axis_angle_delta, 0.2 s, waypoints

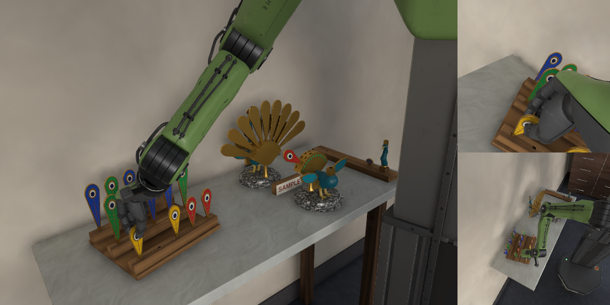R 205 -539 892, 0 -8 -100, 3 -100 8, 7, tips 15 35 124, 24 57 126, 6 57 126, -10 40 66. Base. Camera 512 86 1317, -64 -67 -37, -71 71 -6

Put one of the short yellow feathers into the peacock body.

position: 0.0 0.0 0.0; gripper: 0.0; thumb: 0.0 0.4 0.0; index: 0.0 -0.6 0.0; middle: 0.0 -0.6 0.0; ring: 0.0 0.0 0.0
base: 0.0 0.0 0.0
